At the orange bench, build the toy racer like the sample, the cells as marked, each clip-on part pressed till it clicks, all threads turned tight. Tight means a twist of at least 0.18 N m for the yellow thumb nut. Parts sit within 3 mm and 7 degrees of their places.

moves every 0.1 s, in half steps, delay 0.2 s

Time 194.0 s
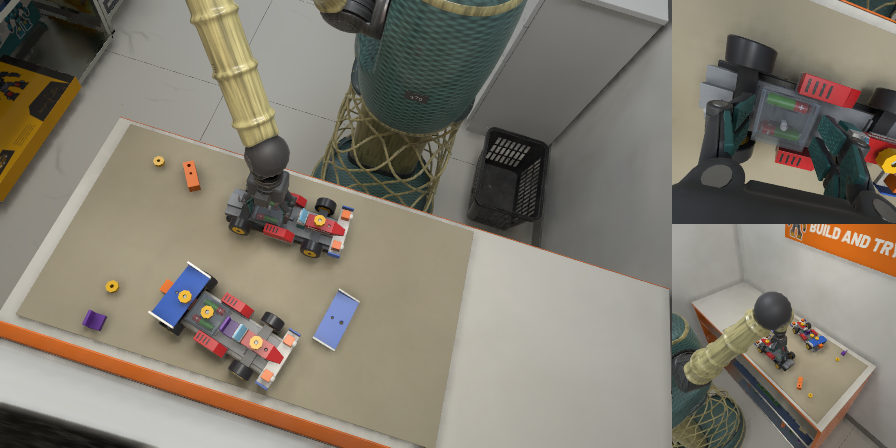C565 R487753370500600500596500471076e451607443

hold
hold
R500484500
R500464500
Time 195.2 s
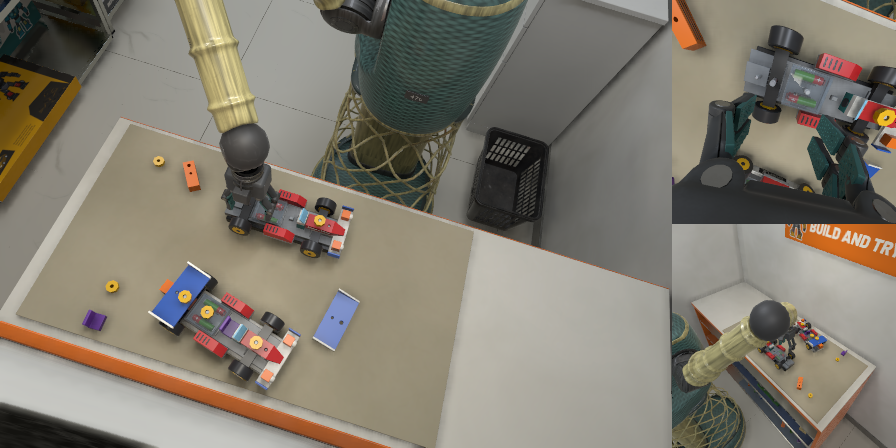C565 R476737362500600500596500471076e446606454

R414500436499498502500e475534476
R415500438e478534473
R413500439e481534470
R413500439e485536467
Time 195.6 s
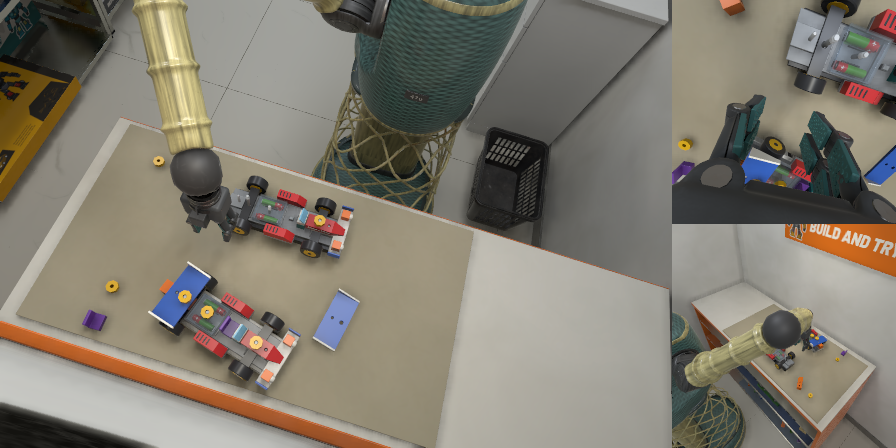C565 R457737348501600500596500472056e439615450

R415500438e486536464
R415500438e487538460
R415500438e490538457
R415502438501498502500e494542454
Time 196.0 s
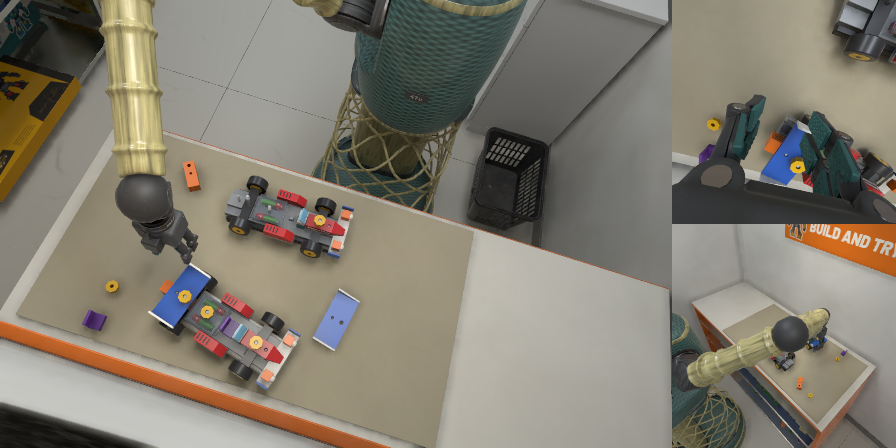C565 R440737337501600500596499473056e435623443

R414506436e495546450
R416510436
R415518438
R417524440
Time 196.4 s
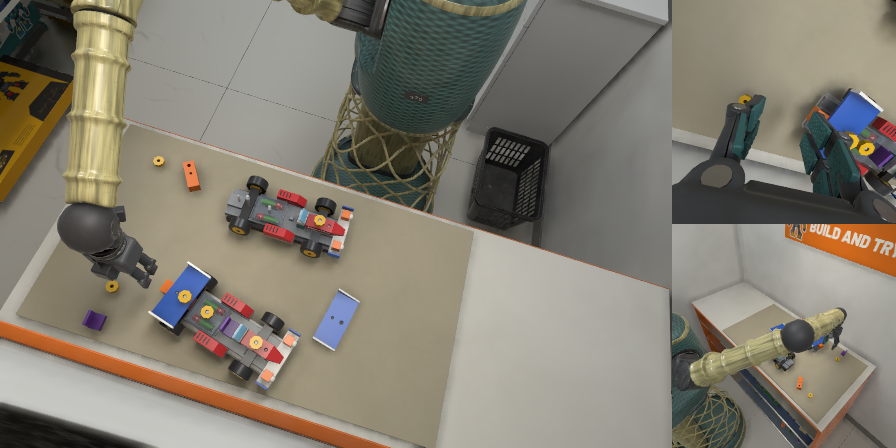C565 R418737321501600501596499473056e433633433

R420532443
R430534447499498502500
R447528458
R468520473
